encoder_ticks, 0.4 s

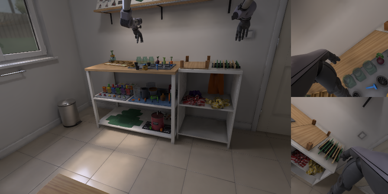R joints -42 67 107 27 -23 41, 354 -518 1131, 0 0 -100, 100 0 0, 96, tips 15 -12 123, 26 105 124, 5 106 125, -16 106 122, -40 102 103. L joints 21 20 76 22 -61 -6, 593 424 1130, 0 0 -100, -100 0 0, 96, tips 15 12 123, 26 -105 124, 5 -106 125, -11 -40 67, -27 -37 60. Torso joints 783. Base. Camera -1084 -362 1206, 85 38 -37, 39 -92 -6
1573,2812,3261,2358,1783,2520,96,15,-12,123,26,105,124,5,106,125,-16,106,122,-40,102,103,2289,2276,2911,2300,1354,1985,96,15,12,123,26,-105,124,5,-106,125,-11,-40,67,-27,-37,60,783,0,0,2048

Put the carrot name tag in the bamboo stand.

1573,2811,3262,2357,1782,2520,96,15,-12,123,26,105,124,5,106,125,-16,106,122,-40,102,103,2289,2277,2911,2301,1354,1985,96,15,12,123,26,-105,124,5,-106,125,-11,-39,67,-27,-37,60,783,-2,-29,2048
